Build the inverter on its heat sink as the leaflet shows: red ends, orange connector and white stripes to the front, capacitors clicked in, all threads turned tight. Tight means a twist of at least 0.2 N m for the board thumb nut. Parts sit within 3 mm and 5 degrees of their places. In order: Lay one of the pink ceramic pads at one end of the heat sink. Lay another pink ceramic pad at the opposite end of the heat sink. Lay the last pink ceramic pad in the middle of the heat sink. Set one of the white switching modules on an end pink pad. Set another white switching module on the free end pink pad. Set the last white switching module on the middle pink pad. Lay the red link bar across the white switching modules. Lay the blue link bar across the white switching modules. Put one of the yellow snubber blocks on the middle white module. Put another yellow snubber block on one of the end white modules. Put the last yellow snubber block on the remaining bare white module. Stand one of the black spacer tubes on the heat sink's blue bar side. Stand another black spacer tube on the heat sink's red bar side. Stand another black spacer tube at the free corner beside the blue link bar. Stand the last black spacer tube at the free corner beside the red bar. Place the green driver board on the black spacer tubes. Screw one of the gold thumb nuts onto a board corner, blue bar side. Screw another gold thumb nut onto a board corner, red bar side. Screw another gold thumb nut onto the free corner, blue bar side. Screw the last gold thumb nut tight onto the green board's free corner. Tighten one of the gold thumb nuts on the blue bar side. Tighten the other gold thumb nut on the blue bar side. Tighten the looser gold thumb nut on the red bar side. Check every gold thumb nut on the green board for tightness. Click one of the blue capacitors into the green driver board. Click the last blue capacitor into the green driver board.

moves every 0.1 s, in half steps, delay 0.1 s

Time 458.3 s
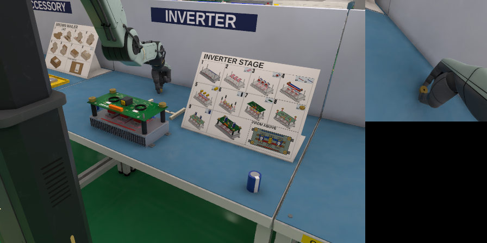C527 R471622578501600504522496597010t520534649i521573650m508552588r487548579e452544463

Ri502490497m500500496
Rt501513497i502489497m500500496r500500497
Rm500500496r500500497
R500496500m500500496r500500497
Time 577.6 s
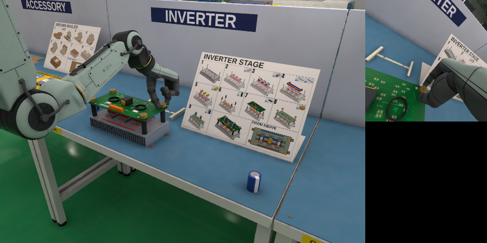C527 R482596475503600503575496566010t519534649i521574652m507552589r486549579e420559377

Rt502517495i504480492m501500496r500500496
Rt502520494i504477491
Rm500500496r500500497
Rm500500496r500500497
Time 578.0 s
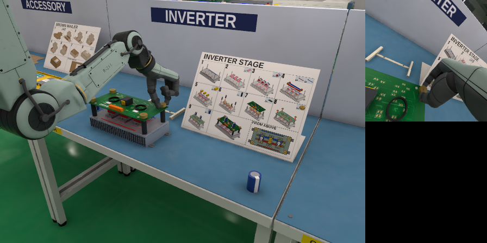C527 R482596475503600503575496566008t519536648i522572651m508552585r486549575e420559377

Rm500500496r500500497
Rm500500496r500501497
Rm500500496r500501497
R499500498500508500500t504528489i506469486r500501497
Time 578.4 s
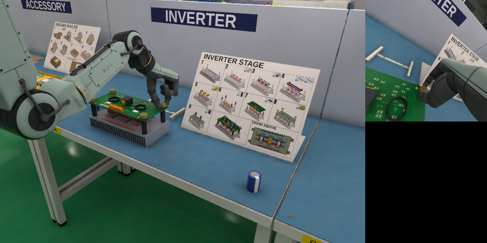C527 R482596475503600503575496566008t519535648i521572651m508553579r486550571e420559377

R497502499500522500500t505540483i508458478m500501498r500501497
R497502499500534500500t506540482i509458477m500501498
R497502499500538500500i509458477m500501498r500501498
R499500498500532500500t509540482r500501499
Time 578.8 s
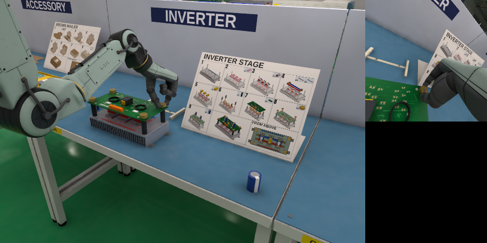C527 R482597475504600502588496548007t515537648i522572651m508554577r486551568e420559379

R499500498500518500500
Rt513540482
hold
hold
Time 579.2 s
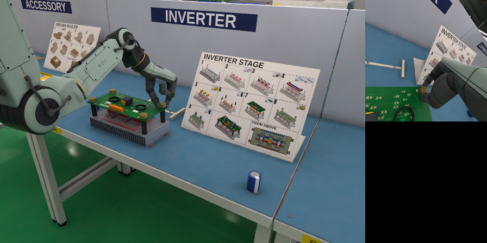C527 R482597476504600502591495541007t513537647i522571651m508554576r486551568e420559380

R500500496498508501500t515540482
R501500493498516501500
R501500493498520501500
R499500494500520500500
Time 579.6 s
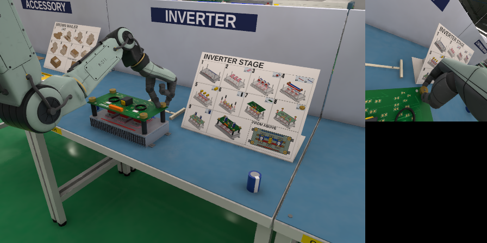C527 R482597476504600502594496533007t513537647i522571651m508554576r486551568e421558382

R499500494499514498500t517540482i508459478
hold
R501500493498502501500
Rt519541482
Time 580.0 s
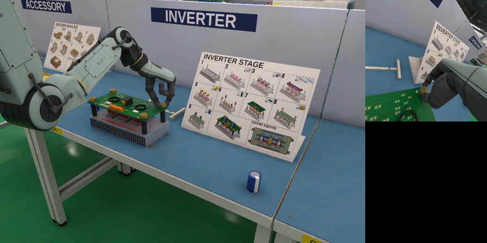C527 R482597476505600502596495529007t512537647i522571651m508554576r486551568e421558383

hold
R499500494498504501500
R499500494498508501500
R499500494500512500500t519541481
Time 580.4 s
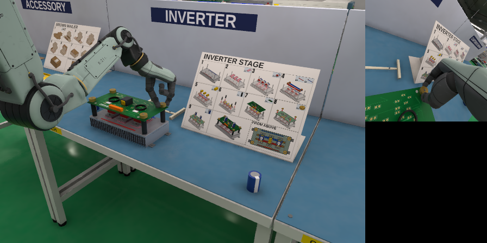C527 R482597476504600501596496527007t513536648i522571651m508554576r486551568e421558384

R499500494500514500500
R499500494498514501500
R499500494498510501500t520541481i508460479
hold
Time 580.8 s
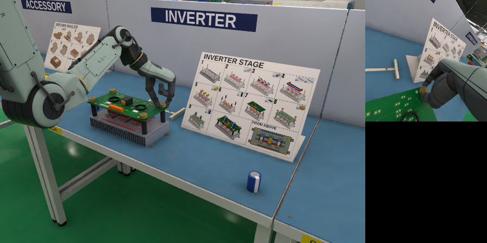C527 R482597475504600501598496520007t514536648i522571651m508554576r486551568e421558385

hold
R499498498500500500500t520542481
hold
hold
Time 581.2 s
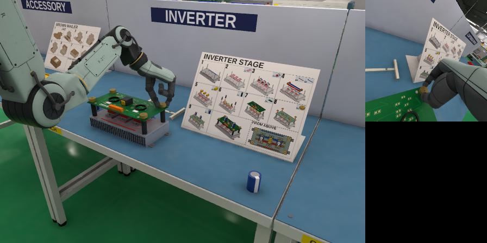C527 R482596475504600501598496521007t515536648i522571651m508554576r486551568e421558385

Rt521542480
R500500500500500500500
hold
hold
hold
